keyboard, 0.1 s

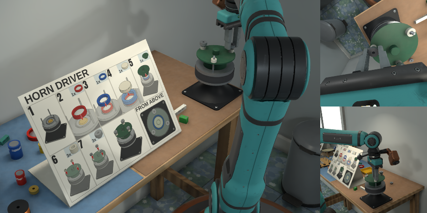R 236 637 1256, 0 100 0, -84 0 -55, 23. Base. Camera 818, 0 58 82, 100 0 0

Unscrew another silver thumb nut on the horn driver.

> q12 x11
